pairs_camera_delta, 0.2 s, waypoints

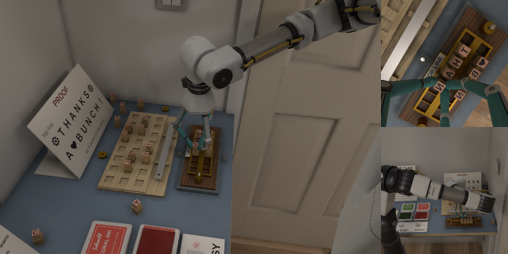R 23 53 926, 1 73 68, 100 4 -6, 9, tips 0 -19 199, 5 4 199, -5 4 199. Base. Camera 691, 5 -77 -64

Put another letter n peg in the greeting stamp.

position x=+3 y=+3 z=+5 rotation rx=-2.5 ry=-2.2 rz=+2.5 grip=-9 thumb thumb_x=+0 thumb_y=+13 thumb_z=-4 index index_x=-7 index_y=-10 index_z=-4 middle middle_x=+5 middle_y=-7 middle_z=-3 | base forward=+0 left=+0 turn_left=+0.0
